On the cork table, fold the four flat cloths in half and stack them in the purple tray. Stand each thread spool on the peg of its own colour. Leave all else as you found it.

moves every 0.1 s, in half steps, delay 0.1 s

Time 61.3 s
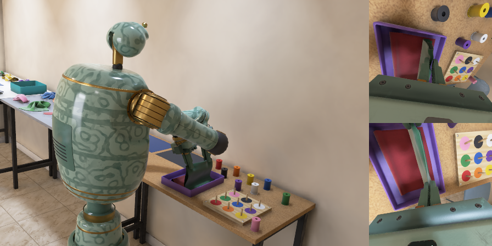C517 R520671647538592492569466436002e537618592 L539671672525594477569466436008e453627690

R476526519 L478528520
R479528519499500499500 L478528520499500499500
R479528516e470526514 L479528519
R479528516500498497500 L479530519499500499500
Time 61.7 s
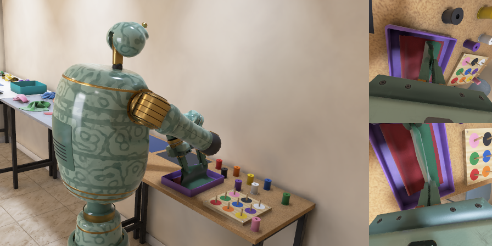C517 R515677652540591490568463437002e531622597 L534677677527593475568464437008e447631692

R481530517 L481530517
R481530517499500499500 L481530517499500499500
R481528515 L482528516
R484524512 L484526515499500499500
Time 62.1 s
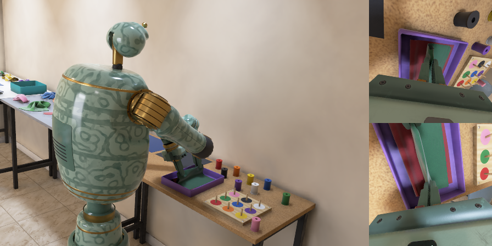C517 R511683655541591489568462437002e524626600 L530683680528593474568462437008e443634693

R487520509 L485522511
R490516509500500497500 L488516508
R493512507 L493510507
L496506504
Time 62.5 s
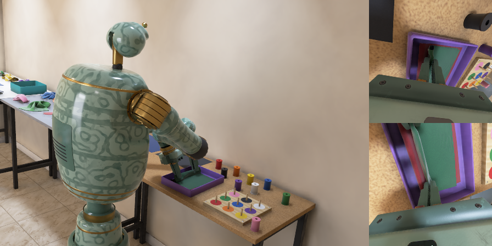C517 R508688658542590489568461437002e520628602 L527688683528592474568461437008e439636694

R497502500
hold
L500500500
hold
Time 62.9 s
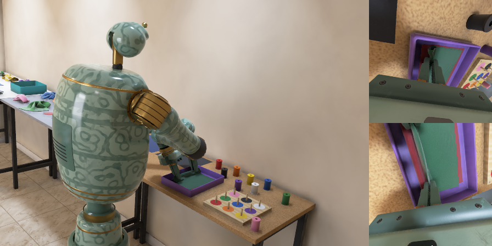C517 R508689658542590489567461437002e519629603 L527689684528592474568461437008e439636694

hold
R499498501 L497498500
R496498504 L496496501
R493496507 L494496505
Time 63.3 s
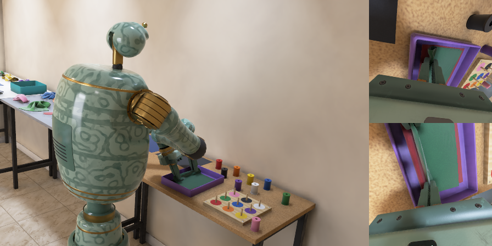C517 R507689659542590489567461437002e519629603 L526689684528592474568461437008e439636694

R490494507 L493496507
R490494507 L493496507
R490496507 L491494505
R491496508 L494494505
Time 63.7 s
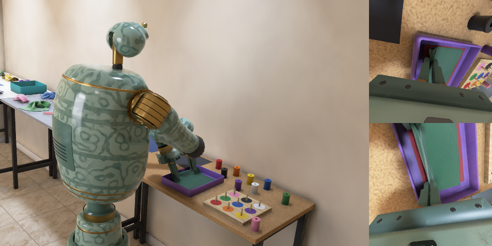C517 R506688660542590489567461437002e517628604 L525688685528592474568461437008e437636695

R494496505 L496496504
hold
hold
hold
R499500499500500500514 L499500499500500500510
